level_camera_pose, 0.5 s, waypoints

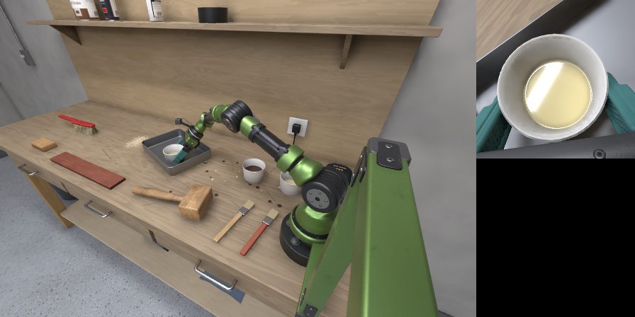R -284 525 787, -69 71 -15, -22 0 98, 91. Camera 564, 0 57 82, 100 0 0
R429631447431571485478500598091

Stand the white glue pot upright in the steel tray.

R429631447431571485478500598094
